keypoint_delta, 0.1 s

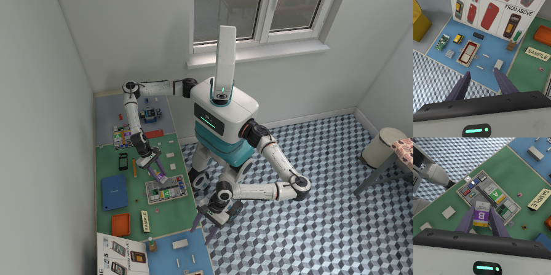R -189 1241 736, 38 88 -27, -57 0 -82, 43. L 27 1139 388, -33 87 -38, -76 0 65, 70. Base. Camera 2122, 4 77 63, 100 -5 0

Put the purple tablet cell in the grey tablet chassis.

R500500480497500532531499524 L500500500 B500500500
